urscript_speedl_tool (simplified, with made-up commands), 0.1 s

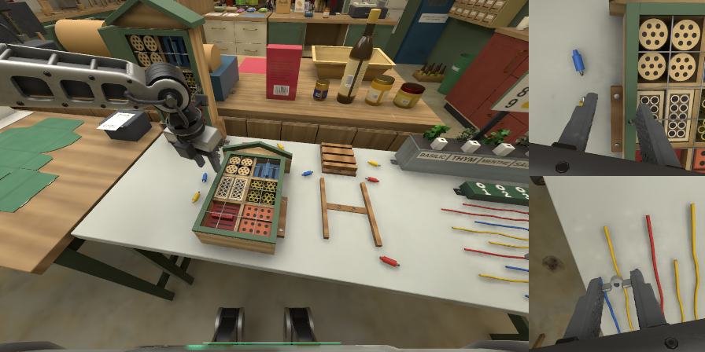R 524 358 88, 0 100 1, 17 -1 99, 29. L -146 328 329, 6 99 14, 93 0 -38, 40. Base. Head 0 49. Camera 444, 0 75 66, 100 0 0

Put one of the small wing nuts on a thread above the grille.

right: speedl(in_tool([0.267, 0.053, -0.040, 0.07, 0.00, -0.06]), a=5)
right: rq_move(208)
left: speedl(in_tool([0.146, -0.122, 0.029, -0.24, 0.56, 0.81]), a=5)
left: rq_move(162)
set_base([0.000, 0.000, 0.00])
set_head([0.00, 0.00])
